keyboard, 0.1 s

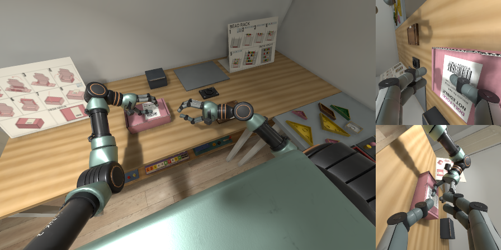R -22 422 361, -96 23 17, -17 -93 32, 15, tips 0 -17 146, 12 16 147, -12 15 146. L -178 484 447, 73 62 29, -58 79 -21, 41, tips 0 30 145, 12 -29 146, -12 -29 146. Base. Head -22 55. Camera 583, 0 82 57, 100 0 0

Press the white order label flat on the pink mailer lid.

R> x1 L> d1 r3 z7
